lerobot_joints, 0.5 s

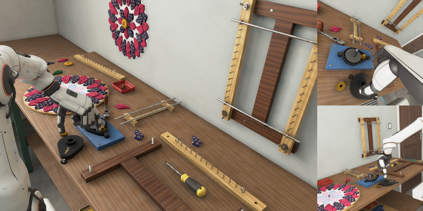R joints -61 -3 119 -64 84 84, 381 304 877, 0 0 -100, 85 -53 0, 79, tips 21 -2 176, 21 135 178, 9 62 106, -14 57 94, -30 56 85. Torso joints 335. Base. Camera 7 -564 1524, 57 65 -50, 77 -64 5
{"j1.pos": -61.0, "j2.pos": -3.3, "j3.pos": 119.0, "j4.pos": -63.7, "j5.pos": 84.5, "j6.pos": 84.2, "grip.pos": 58, "thumb_x.pos": 21.0, "thumb_y.pos": -2.5, "thumb_z.pos": 176.4, "index_x.pos": 21.4, "index_y.pos": 134.7, "index_z.pos": 178.0, "middle_x.pos": 9.0, "middle_y.pos": 61.6, "middle_z.pos": 105.6, "ring_x.pos": -14.0, "ring_y.pos": 57.0, "ring_z.pos": 93.7, "little_x.pos": -30.2, "little_y.pos": 55.6, "little_z.pos": 84.6, "t1.pos": 335.4, "forward.pos": 0.0, "left.pos": 0.0, "turn_left.pos": 0.0}

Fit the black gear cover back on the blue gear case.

{"j1.pos": -65.3, "j2.pos": -2.4, "j3.pos": 119.3, "j4.pos": -63.6, "j5.pos": 91.3, "j6.pos": 89.9, "grip.pos": 58, "thumb_x.pos": 21.1, "thumb_y.pos": -2.4, "thumb_z.pos": 176.5, "index_x.pos": 21.5, "index_y.pos": 135.0, "index_z.pos": 178.0, "middle_x.pos": 8.9, "middle_y.pos": 61.6, "middle_z.pos": 105.7, "ring_x.pos": -14.1, "ring_y.pos": 57.5, "ring_z.pos": 93.3, "little_x.pos": -29.9, "little_y.pos": 55.6, "little_z.pos": 84.4, "t1.pos": 335.4, "forward.pos": 0.0, "left.pos": 0.0, "turn_left.pos": 0.0}
